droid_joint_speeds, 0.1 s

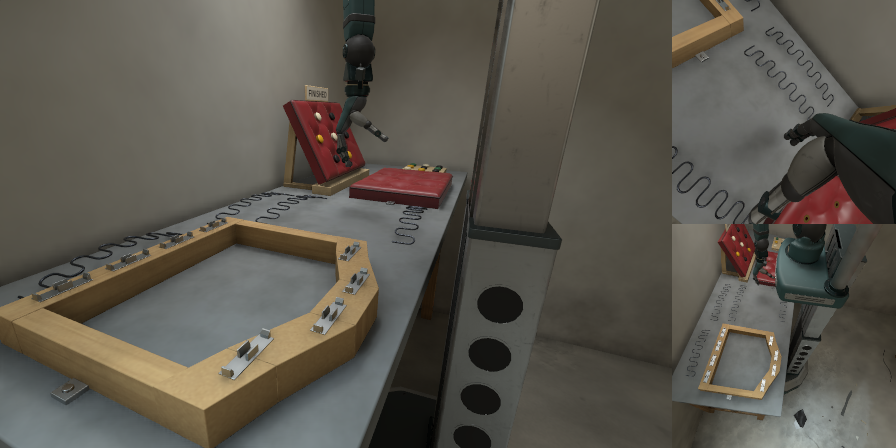R joints 53 65 122 -9 -53, 217 -241 970, -59 -1 -81, 81 -2 -59, 96, tips 15 -12 123, 21 106 124, 4 106 125. Torso joints 971. Base. Camera -11 629 1072, 31 -89 -32, -94 -34 2

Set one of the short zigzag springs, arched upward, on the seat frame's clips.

[0.67, 0.14, 0.12, -0.13, -0.67, 0.00, 0.000, 0.000, 0.000, 0.000, 0.000, 0.000, 0.000, 0.000, 0.000, 0.000, 0.000, 0.000, 0.00]
